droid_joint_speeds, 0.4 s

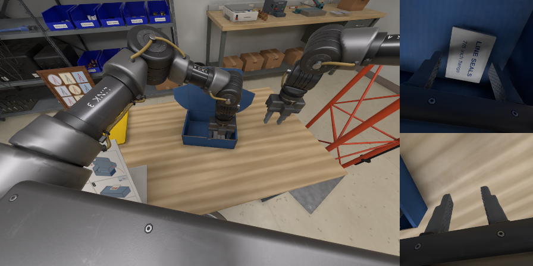R joints 113 27 -116 99 -71 16 -23, 549 -226 135, 2 0 -100, 7 -100 0, 44. L joints 99 -6 -116 85 -64 12 5, 503 -16 25, 0 1 -100, 7 -100 -1, 72. Torso joints 672. Base. Head 10 54. Camera 123 12 559, 59 10 -80, 17 -98 0

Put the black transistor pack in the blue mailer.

[0.00, -0.01, 0.00, -0.02, 0.00, 0.01, -0.01, 0.60, 0.36, 0.48, 0.24, 0.59, -0.21, 0.17, 0.07, 0.35, -0.001, 0.000, 0.000, 0.000, 0.00, 0.00]
